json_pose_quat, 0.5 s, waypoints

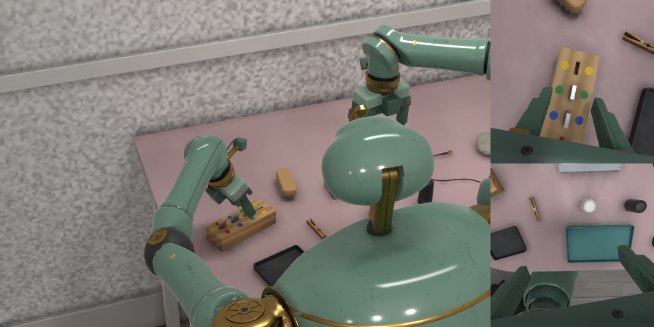R 508 -287 269, 0 0 -100, 0 -100 0, 110. L 660 -38 75, 8 -44 -89, -98 -18 0, 50. Camera -591 619 1206, 72 -38 -58, -48 -88 -2
{"right": {"position": [0.508, -0.287, 0.269], "rotation": [0.001, -1.000, 0.001, 0.000], "gripper": 0.110}, "left": {"position": [0.660, -0.038, 0.075], "rotation": [0.148, 0.748, -0.623, 0.176], "gripper": 0.050}}

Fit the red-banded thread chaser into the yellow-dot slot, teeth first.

{"right": {"position": [0.508, -0.286, 0.268], "rotation": [0.000, -1.000, 0.001, 0.000]}, "left": {"position": [0.650, 0.020, 0.059], "rotation": [0.149, 0.747, -0.624, 0.176]}}
